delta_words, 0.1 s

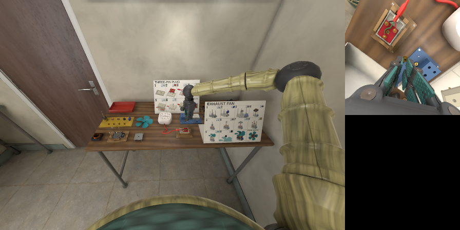R 129 613 677, 8 100 0, -44 3 90, 10. Camera 709, 0 66 75, 100 0 0

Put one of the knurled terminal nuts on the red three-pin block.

R left 14 near 11 tipaway 1 ccw 21 tipleft 2 close 10
